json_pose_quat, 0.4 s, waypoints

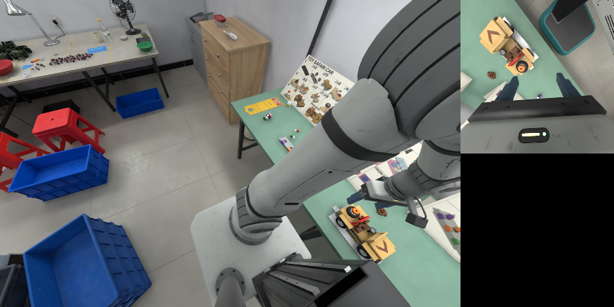R -68 -360 230, 0 -1 -100, 59 81 -1, 80. Base. Camera -12 120 757, 51 -24 -83, -42 -91 0
{"arm": {"position": [-0.068, -0.360, 0.230], "rotation": [0.000, -0.309, -0.951, 0.003], "gripper": 0.080}, "base": [0.000, 0.000, 0.000]}

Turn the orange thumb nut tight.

{"done": true}
